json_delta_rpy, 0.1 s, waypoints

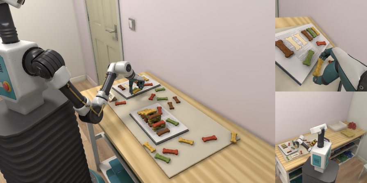R 509 -312 58, 0 0 -100, 97 -26 0, 64, tips 15 5 124, 24 84 126, 7 85 125, -10 43 56, -22 41 51. Base. Camera -503 -897 734, 75 43 -51, 47 -88 -5

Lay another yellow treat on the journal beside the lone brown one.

{"arm": {"position": {"x": 20.6, "y": 35.2, "z": 5.2}, "rotation": {"roll": 0.2, "pitch": 0.0, "yaw": 22.3}, "grip": 0.52, "thumb": {"thumb_x": 0.3, "thumb_y": 13.3, "thumb_z": -0.5}, "index": {"index_x": -0.3, "index_y": -6.7, "index_z": -0.3}, "middle": {"middle_x": 0.0, "middle_y": -3.8, "middle_z": -0.5}, "ring": {"ring_x": -0.6, "ring_y": -1.1, "ring_z": 0.9}, "little": {"little_x": 0.6, "little_y": -0.4, "little_z": 0.3}}, "base": {"forward": 0.5, "left": 0.6, "turn_left": 0.0}}
